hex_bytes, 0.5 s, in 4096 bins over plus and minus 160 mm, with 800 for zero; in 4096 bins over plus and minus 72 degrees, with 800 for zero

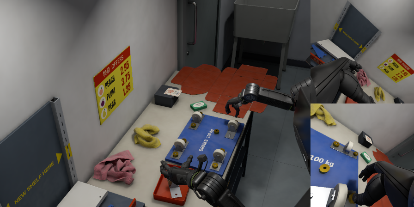R 362 1142 1560, 1 100 1, -61 0 79, 38, tips 12 14 104, 20 64 105, 5 64 105, -8 34 53, -18 32 48. L 40 866 920, 1 22 97, 97 -22 5, 81, tips 13 10 103, 18 -89 104, 3 -89 105, -11 -90 102, -24 -88 86. Base. Camera 1249, -2 56 83, 100 4 0

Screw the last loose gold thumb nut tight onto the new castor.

AFF87D8067FC7FE5F188E8008008008008008008008008008027FE8297FA80D816800800800800800800000800800800800800800800800800800800800800800800800800800
